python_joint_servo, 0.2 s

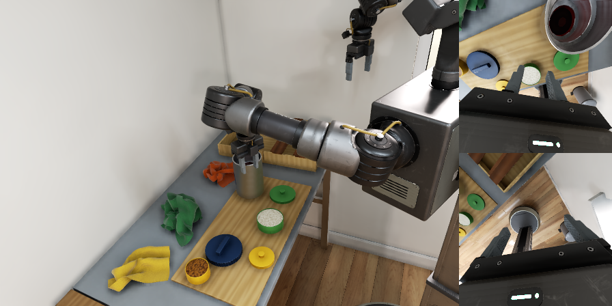R joints 139 36 -126 108 -75 35 154, 484 -308 426, 0 0 -100, 0 -100 0, 110. L joints 104 26 -116 94 -69 11 150, 557 224 215, 0 0 -100, -13 -99 0, 44. Torso joints 866. Base. Camera -265 858 961, 70 -47 -54, -62 -78 -12
right.servo_j([2.429, 0.636, -2.207, 1.892, -1.301, 0.607, 2.691])
right.gripper.move(0.110)
left.servo_j([1.815, 0.453, -2.023, 1.642, -1.212, 0.191, 2.615])
left.gripper.move(0.044)
torso.move(0.866)
base.move(0.000, 0.000, 0.000)

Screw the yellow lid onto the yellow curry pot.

right.servo_j([2.431, 0.635, -2.207, 1.892, -1.302, 0.608, 2.691])
left.servo_j([1.808, 0.581, -2.034, 1.853, -1.198, 0.097, 2.711])
